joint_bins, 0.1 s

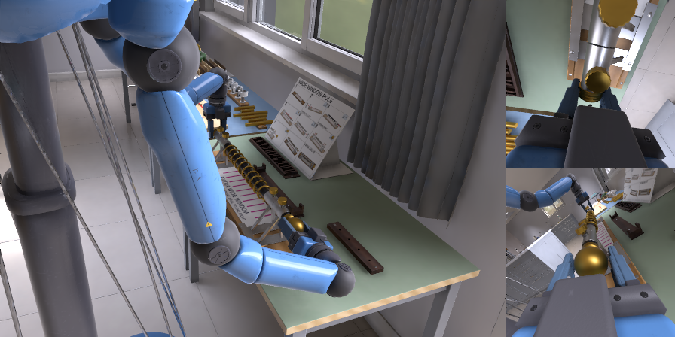R joints 14 7 61 87 -97 -88, 455 -79 112, 10 100 0, 91 -9 -40, 59. L joints 39 37 57 0 -94 -135, 519 569 109, 0 0 -100, -100 10 0, 38. Torso joints 696. Base. Camera -113 -860 781, 43 77 -46, 88 -47 4

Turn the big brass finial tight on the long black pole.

128 128 127 129 128 127 130 128 128 128 128 128 128 77 128 128 128 128
